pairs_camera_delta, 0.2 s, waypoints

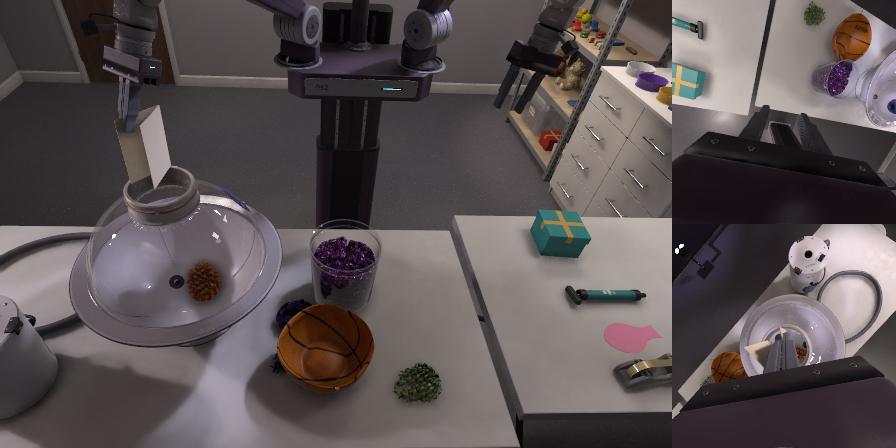R -424 -199 864, -26 90 36, -83 -40 40, 0. L 439 -301 1079, -27 77 58, -96 -16 -23, 50. Camera 1072, 4 -74 -68

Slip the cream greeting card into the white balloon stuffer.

R: position x=-1 y=+13 z=+10 rotation rx=+0.1 ry=+0.0 rz=+0.0 grip=-1 | L: position x=+0 y=+0 z=+0
